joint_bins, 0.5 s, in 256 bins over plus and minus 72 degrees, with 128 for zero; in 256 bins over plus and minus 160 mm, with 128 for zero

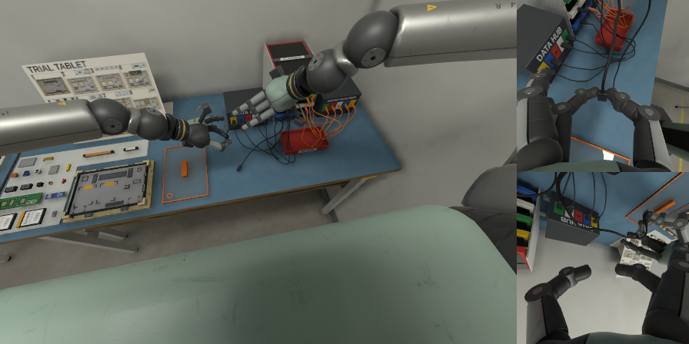R joints 119 53 -118 130 -38 -16 33, 554 -102 274, 55 45 -71, -63 78 0, 31, tips 0 -25 130, 23 96 135, 0 24 130, -23 95 135. L joints 95 47 -115 114 -22 2 170, 530 19 164, 21 -71 -67, -96 -29 0, 8, tips 0 14 143, 23 -79 145, 0 -12 146, -23 -84 143. Torso joints 790. Base. Camera 119 -14 659, 47 -9 -88, -19 -98 0

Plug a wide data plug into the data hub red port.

132 135 129 125 125 137 122 79 128 128 127 128 130 126 128 128 128 128 130 126 128 128 128 128 128 128 128 0 128 128 128 128 128 128 128 128 128 128 128 128 128 128 128 128
